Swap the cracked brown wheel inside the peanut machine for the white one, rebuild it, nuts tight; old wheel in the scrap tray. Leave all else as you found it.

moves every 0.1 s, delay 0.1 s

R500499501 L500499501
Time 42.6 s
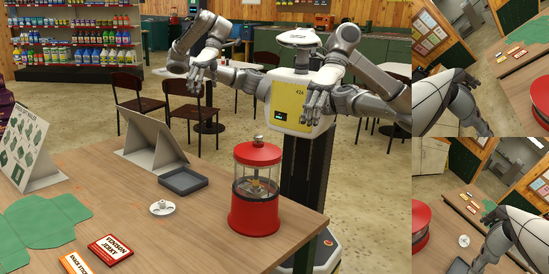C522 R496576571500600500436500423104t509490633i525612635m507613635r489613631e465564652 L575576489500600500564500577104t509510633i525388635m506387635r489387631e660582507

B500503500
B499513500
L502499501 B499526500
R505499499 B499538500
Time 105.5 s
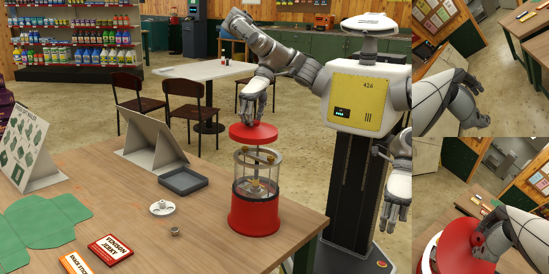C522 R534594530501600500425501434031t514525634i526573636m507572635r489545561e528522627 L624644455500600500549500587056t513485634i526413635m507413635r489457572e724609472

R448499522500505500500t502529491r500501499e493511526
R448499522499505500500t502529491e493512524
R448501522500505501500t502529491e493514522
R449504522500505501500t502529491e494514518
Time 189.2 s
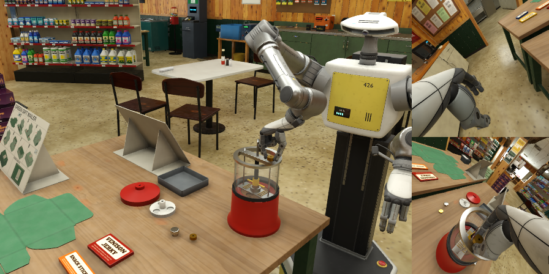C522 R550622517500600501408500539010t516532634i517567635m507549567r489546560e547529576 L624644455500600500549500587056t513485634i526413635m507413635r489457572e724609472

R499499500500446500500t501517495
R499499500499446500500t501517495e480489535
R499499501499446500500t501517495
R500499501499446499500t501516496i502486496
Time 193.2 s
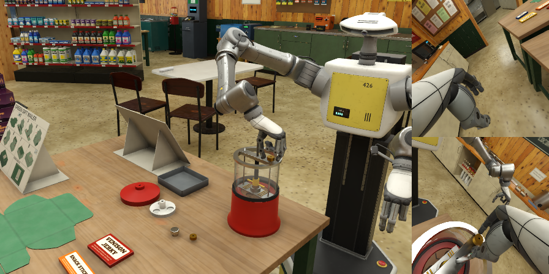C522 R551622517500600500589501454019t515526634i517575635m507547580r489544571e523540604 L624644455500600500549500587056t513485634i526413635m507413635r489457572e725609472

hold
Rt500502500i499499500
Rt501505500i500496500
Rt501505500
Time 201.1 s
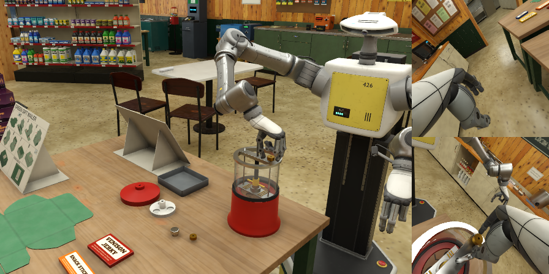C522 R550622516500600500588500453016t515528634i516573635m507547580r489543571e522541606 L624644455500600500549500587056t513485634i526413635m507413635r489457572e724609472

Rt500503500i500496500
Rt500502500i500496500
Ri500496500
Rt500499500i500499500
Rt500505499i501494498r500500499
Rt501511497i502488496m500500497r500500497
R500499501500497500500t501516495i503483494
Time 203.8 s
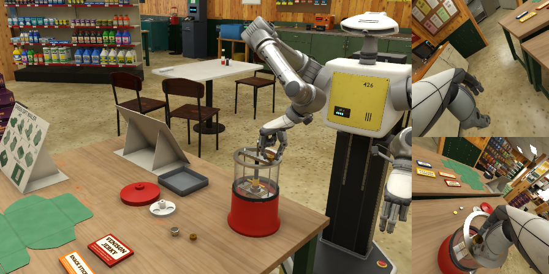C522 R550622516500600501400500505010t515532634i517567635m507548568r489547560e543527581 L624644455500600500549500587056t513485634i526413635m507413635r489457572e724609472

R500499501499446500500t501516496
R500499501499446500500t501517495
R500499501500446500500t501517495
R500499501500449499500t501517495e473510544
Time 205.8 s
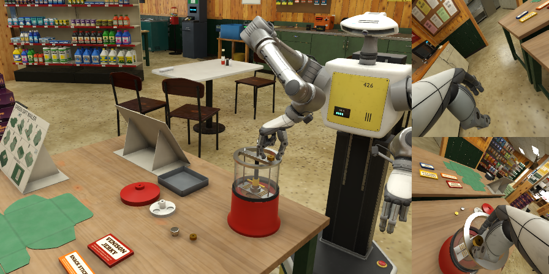C522 R550621516500600500409500541019t515526634i517573635m507548569r489546561e545530576 L624644455500600500549500587056t513485634i526413635m507413635r489457572e724609472

R500501502501555500500m499499509r500499506e508524475
R500500502500555500500m499500507r500499506
R501500502500555500500t500499500r500499505
R501500503500555499500t500499500r500499504
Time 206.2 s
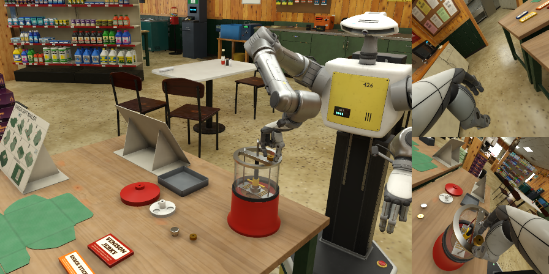C522 R550621516499600500463500593018t515527634i517575635m507547579r489544569e546539569 L624644455500600500549500587056t513485634i526413635m507413635r489457572e724609472

R500500503500555499500m500500501
R500500502500555499500m500500501e486522504
R500500502500555499500
R501500502500555499500i499500500
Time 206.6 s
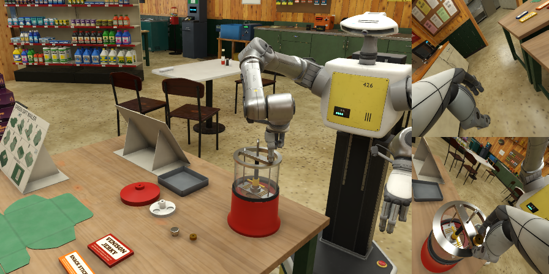C522 R550622516500600500538500592019t515526634i517575635m507546580r489544571e540547571 L624644455500600500549500587056t513485634i526413635m507413635r489457572e724609472

R500499502500555499500
R500500502499554499500e474505531
R500499503499555499500
R500499503499555499500
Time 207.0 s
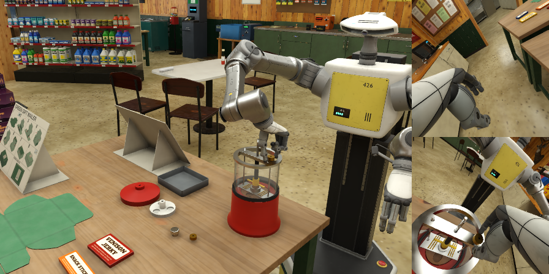C522 R551622516499600500592501540019t515526634i516575635m507546580r489544571e530548584 L624644455500600500549500587056t513485634i526413635m507413635r489457572e725609472

R500499502499555498500e478492545
R500499501499555498500
R500498501499553499500
R501498502498536499500
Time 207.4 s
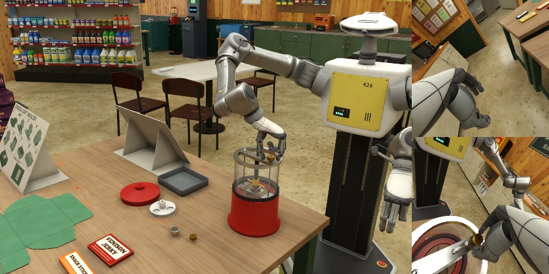C522 R550622516499600501594501466019t515526634i516575635m507546580r489544571e523543602 L624644455500600500549500587056t513485634i526413635m507413635r489457572e725609472

R501498502498516499500
hold
hold
Rt500501500i500499500
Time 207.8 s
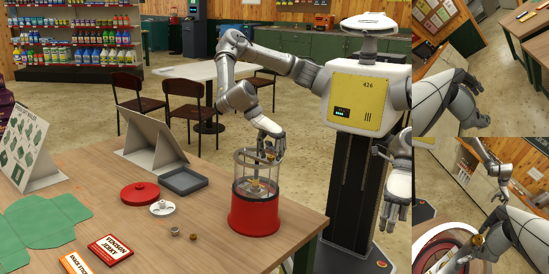C522 R551622516500600500588500453019t515526634i516575635m507546580r489544571e522542606 L624644455500600500549500587056t513485634i526413635m507413635r489457572e724609472

Rt501504500i500495500
hold
Rt501504500i500495500
Rt500503500i500495500
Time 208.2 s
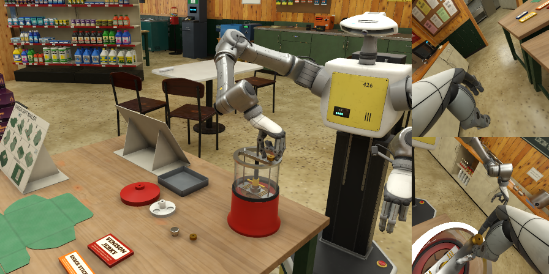C522 R551621517500600499588500453013t515530634i516571635m507546580r489544571e522542606 L624644455500600500549500587056t513485634i526413635m507413635r489457572e724609472

Rt500503500
Rt501503501i500499500
Rt500502500i501495499
Rt501509498i502489497m500500498r500500498
Rt501515495i502483495m500500496r500500497
R500499501500498500500t501516495i502482494r500500497
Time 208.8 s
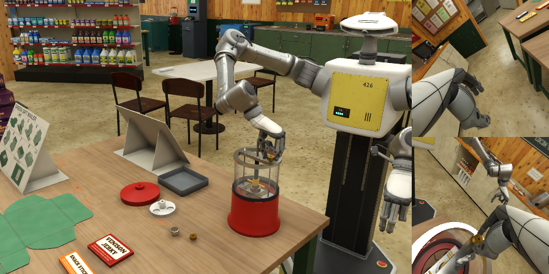C522 R551621516500600500588500453009t516532634i517569636m507547578r489544569e522542606 L624644455500600500549500587056t513485634i526413635m507413635r489457572e724609472

R500499501500481500500t502517495i503481494m500500497r500500497
R500499501500460500500t501517495m500500497r500500497
R500499501500448500500t501516495m500500497r500500497e515516451
R500499501501446500500t501516495m500500497r500501497
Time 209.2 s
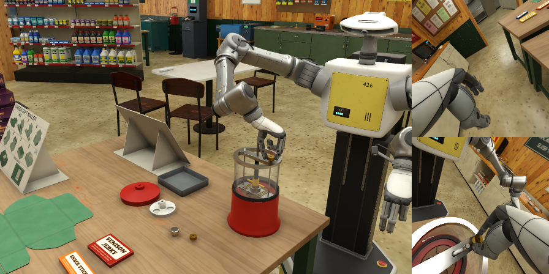C522 R551621516501600499600499497008t516533634i517569636m507547574r489544566e524546595 L624644455500600500549500587056t513485634i526413635m507413635r489457572e724609472

R500499501501445501500t501516495m500500497r500501497
R500499501501445501500t501516495m500500497r500501497
R500499502501445501500t501516495m500500497r500501497
R500499502501445501500t501516495m500501497e530499463
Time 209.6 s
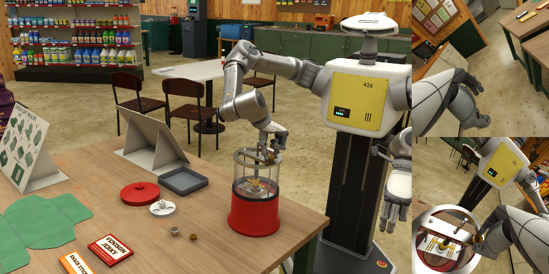C522 R551621516502600499573499568008t516533634i517569636m507547570r489545562e533550578 L624644455500600500549500587056t513485634i526413635m507413635r489457572e724609472

R500499501501445501500t501516495r500501498
R499498501501445502500t501516495r500501499
R499498501500445502500t501516495m500501499
R499499502500445501500t501516495
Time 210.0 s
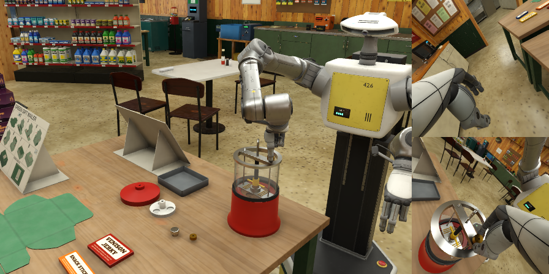C522 R551621516501600500505500600009t516533634i517568636m507548568r489546560e543545569 L624644455500600500549500587056t513485634i526413635m507413635r489457572e724609472

R499499501500445501500t501516495e515477497
R499498501500445501500t501517495
R499498501500446501500t501517495
R499499501500446501500t502517495
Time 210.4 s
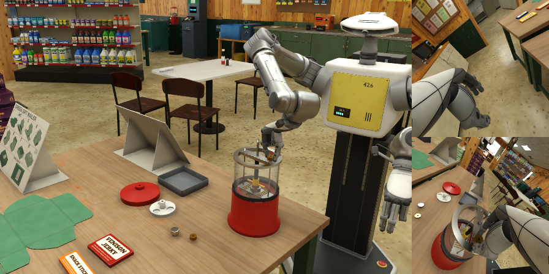C522 R551621516500600501433500574010t516533634i517568636m507549567r489546560e546535571 L624644455500600500549500587056t513485634i526413635m507413635r489457572e724609472

R499499501500446501500t501517495
R499499501499446500500t501517495i502483494e491481524
R499499501499446500500t501516495
R499499501500446500500t502516495i503484495
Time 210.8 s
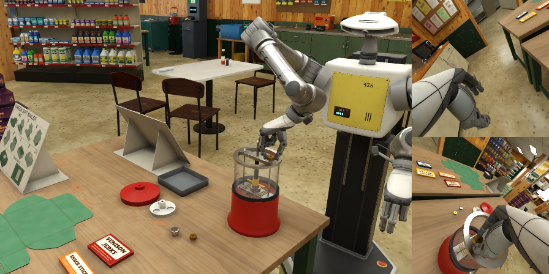C522 R550621516500600500400500505010t515532634i517567635m507549567r489546560e542527581 L624644455500600500549500587056t513485634i526413635m507413635r489457572e724609472

R500499501500446500500t502517495
R500499501500447500500t502519494i503484495e474500542
R500499501499446499500t502519495
R500499501499448499500t502518495
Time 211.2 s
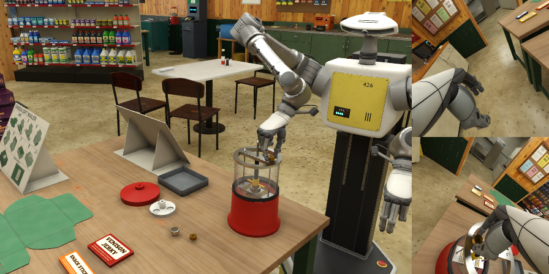C522 R551621516499600501425500434010t515532634i518567635m507549567r489546560e533527598 L624644455500600500549500587056t513485634i526413635m507413635r489457572e724609472

R500499501499466499500t502518495e482509530
R500499501499486499500
hold
R500499501t502517495i501485495
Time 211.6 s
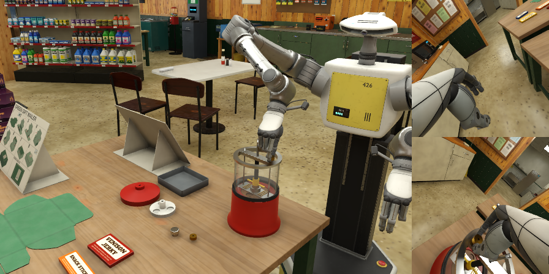C522 R550621516499600500450499414010t515532634i518567636m507549567r489546560e528529606 L624644455500600500549500587056t513485634i526413635m507413635r489457572e724609472

hold
R500495501t503519495i502484495
R500491501500502500500
R500483501500505500500
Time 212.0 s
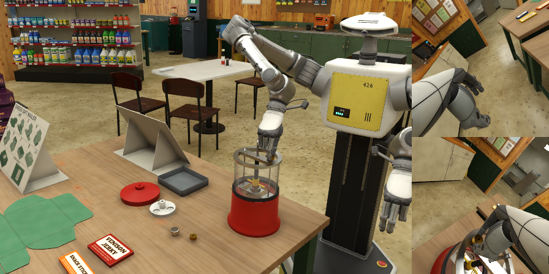C522 R550620516499600500448500414010t515532634i517567636m507549567r489546560e528528607 L624644455500600500549500587056t513485634i526413635m507413635r489457572e724609472

R500477501500508500500
R501472501500510500500
R501471501500510500500
R501472501500509500500
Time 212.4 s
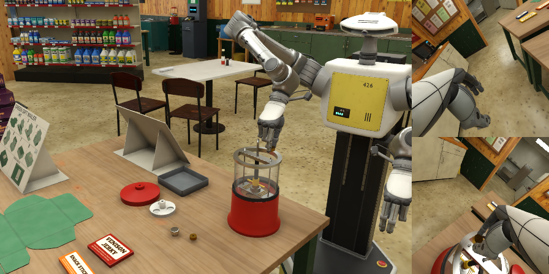C522 R550609516500600500438499422010t516533634i517568636m507549567r489546560e531523608 L624644455500600500549500587056t513485634i526413635m507413635r489457572e724609472

R499476502500508500500e508488500
R489485504500506500500
R476494507500504500500
R460500511500504500500
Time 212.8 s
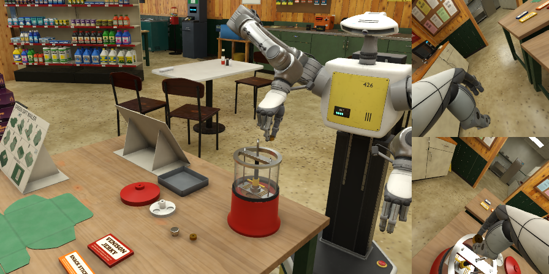C522 R548603517499600500432499427010t516533634i517568636m507549567r489546560e533520610 L624644455500600500549500587056t513485634i526413635m507413635r489457572e724609472

R450500514500504500500
R445499516500504500500
R444499516500505500500e489512523
R444499515500505501500e491511520
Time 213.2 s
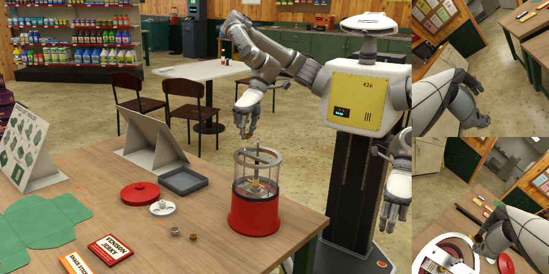C522 R524603523500600500427500432010t516533634i517568636m507549567r489546560e526525622 L624644455500600500549500587056t513485634i526413635m507413635r489457572e724609472

R445500514500505501500e491512517
R446504514500505501500e490514514
R448511514499505500500e491515509
R456525513499505500500t502517494i503482494
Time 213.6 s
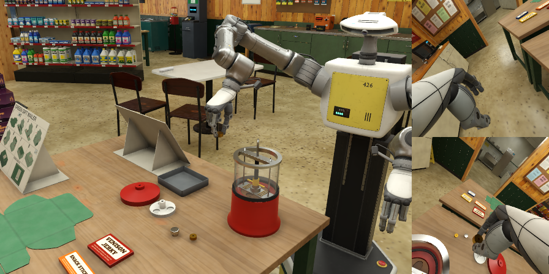C522 R502605528500600500422500437010t516533634i517568636m507549567r489546560e523531629 L624644455500600500549500587056t513485634i526413635m507413635r489457572e725609472

R465538510500506501500
R476548507500505501500
R484552504499505501500
R487555504499505501500
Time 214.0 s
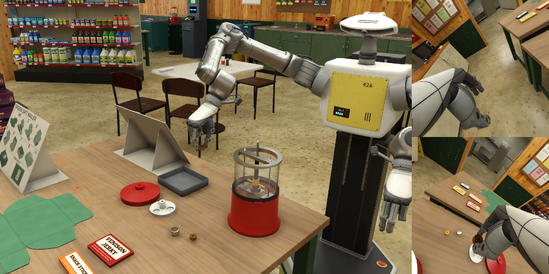C522 R490624531500600500418500443010t516533634i517568636m507549567r489546560e519539627 L624644455500600500549500587056t513485634i526413635m507413635r489457572e724609472

R489555504500505501500e494522479
R489556504500504501500
R489555503499504501500
R488556504499505500500
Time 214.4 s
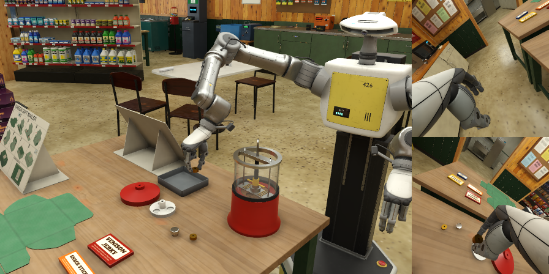C522 R485647533499600501414500448010t516533634i517568636m507549567r489546560e516549619 L624644455500600500549500587056t513485634i526413635m507413635r489457572e724609472

R488555504499505500500
R488555504499505501500
R489555503499504501500e499536476
R491551503500504501500
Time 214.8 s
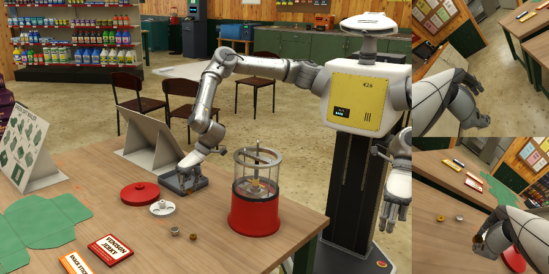C522 R479670534500600500411500454010t516533634i517568636m507549567r489546560e514563612 L624644455500600500549500587056t513485634i526413635m507413635r489457572e724609472

R495546502
R499539501
R501531500
R502521499499500500500
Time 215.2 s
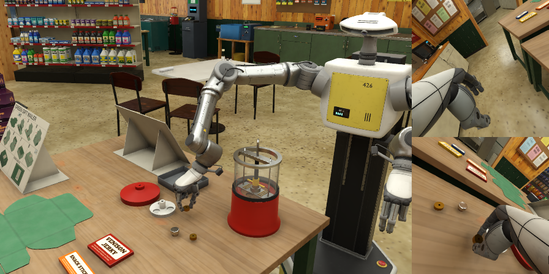C522 R477687535499600501410500456010t516533634i517568636m507549567r489546560e515575606 L624644455500600500549500587056t513485634i526413635m507413635r489457572e724609472

R502513500
R501506500
R501501500
hold
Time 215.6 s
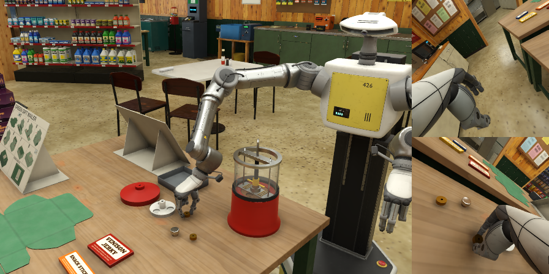C522 R477691535500600500410500456010t516532634i517568636m507549567r489546560e515578605 L624644455500600500549500587056t513485634i526413635m507413635r489457572e724609472

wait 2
Rt502514496i502486495
Rt501505499i501495499
Rt500499500i500501500
hold
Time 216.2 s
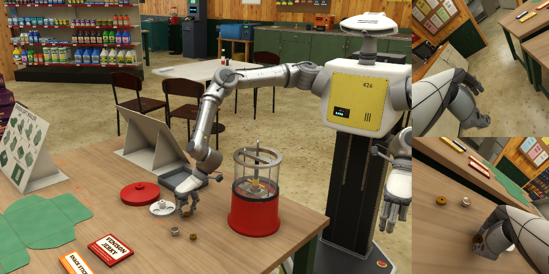C522 R477691535500600500410500456011t515532634i517568636m507549567r489546560e515578605 L624644455500600500549500587056t513485634i526413635m507413635r489457572e724609472

Ri500501500
Rt500499500
Rt500498500i500502500
Rt499494500i500508500m500500502r500499503
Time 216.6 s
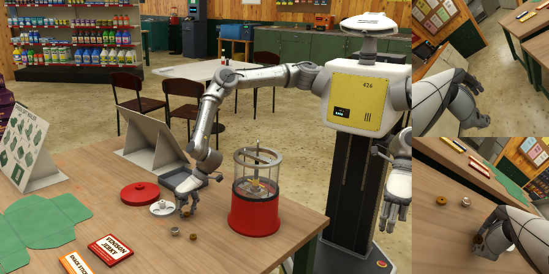C522 R477691534500600500410500456013t515530634i517570636m507549567r489546560e515578605 L624644455500600500549500587056t513485634i526413635m507413635r489457572e724609472

Rt499493500m500498507r500498506
Rt499495500i499505499m500498508r500497507
Rt500499500m500498508r500498507
Rm500500506r500499505
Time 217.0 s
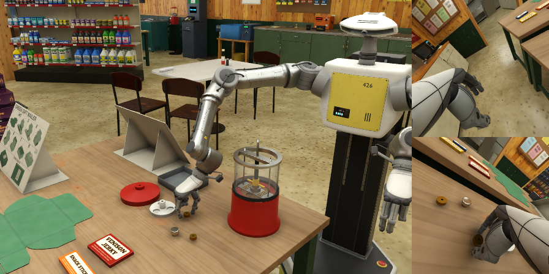C522 R477691534500600500410500456022t514524634i516577635m507547575r489544567e515578605 L624644455500600500549500587056t513485634i526413635m507413635r489457572e724609472

R501498501m500500502
R501489501m500501502r500500502
R501478501m500501502
R500466501
